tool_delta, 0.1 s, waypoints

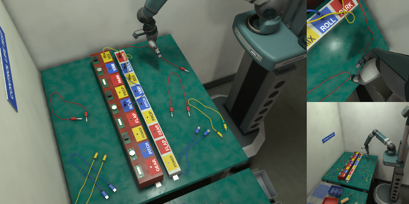R 31 1118 1035, 46 66 -60, -10 71 70, 17, tips 15 24 125, 15 69 125, 6 43 74. Base. Camera 1226, 0 83 55, 100 0 0

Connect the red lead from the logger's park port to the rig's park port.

R494502505504501510500t500500500i500500500m500500500 B500500501
